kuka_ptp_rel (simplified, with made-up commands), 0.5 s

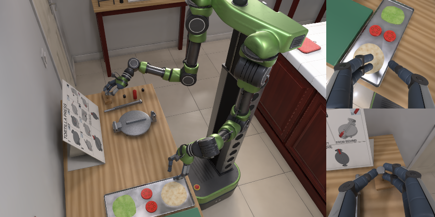R joints 33 -4 108 58 -75 47, 574 -387 967, 81 -18 -56, -22 -98 0, 8, tips 0 -14 144, 12 14 146, -12 9 146. L joints 25 -12 130 47 -93 77, 471 297 993, 55 12 -82, 21 -98 0, 32, tips 0 25 145, 12 -24 147, -12 -24 147. Torso joints 682. Base. Camera 811 828 2133, -31 -60 -74, -90 44 2

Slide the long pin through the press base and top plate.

R: PTP_REL {A1 -0.43, A2 0.49, A3 5.83, A4 -1.92, A5 -3.17, A6 3.27}
R: GRIP(0.0)
R: SET_thumb({thumb_x 0.0, thumb_y 1.2, thumb_z -0.3})
R: SET_index({index_x 0.0, index_y -1.3, index_z -0.1})
R: SET_middle({middle_x 0.0, middle_y -1.1, middle_z -0.6})
L: PTP_REL {A1 -10.43, A2 -3.01, A3 2.17, A4 -3.03, A5 4.85, A6 3.43}
L: GRIP(29.1)
L: SET_thumb({thumb_x 0.0, thumb_y -2.1, thumb_z -0.9})
L: SET_index({index_x 0.0, index_y 1.3, index_z -0.2})
L: SET_middle({middle_x 0.0, middle_y 1.4, middle_z -0.1})
